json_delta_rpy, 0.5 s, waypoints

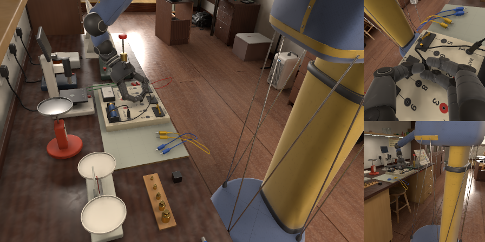R 621 -242 827, -56 44 -70, 78 57 -26, 0, tips 0 -11 159, 15 13 162, -15 1 157. Base. Camera 733 730 1431, -24 -77 -59, -97 23 9

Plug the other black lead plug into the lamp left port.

{"arm": {"position": {"x": -0.3, "y": 0.8, "z": 14.0}, "rotation": {"roll": -0.3, "pitch": -0.2, "yaw": -0.1}, "thumb": {"thumb_x": 0.0, "thumb_y": 10.2, "thumb_z": -6.0}, "index": {"index_x": 0.0, "index_y": -12.4, "index_z": -5.9}, "middle": {"middle_x": 0.0, "middle_y": -0.5, "middle_z": -0.4}}, "base": {"forward": -0.1, "left": 0.0, "turn_left": 0.0}}
